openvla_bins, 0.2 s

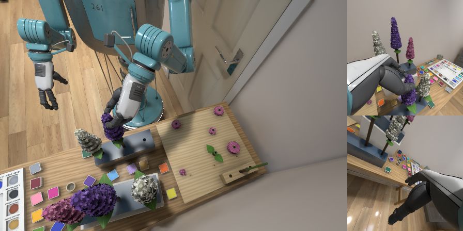R -442 -83 654, -10 44 89, -7 89 -45, 96, tips 15 -12 123, 21 106 124, 4 106 125. L -171 6 445, -70 41 58, -18 -89 42, 12, tips 18 -27 124, 15 -63 125, 7 -45 63. Base. Camera 761, 10 -44 -89

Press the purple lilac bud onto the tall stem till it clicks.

128 128 128 128 128 128 255 128 128 128 128 128 128 128 128 128 128 128 128 128 128 128 40 128 129 128 128 127 128 128 128 128 128 128 128
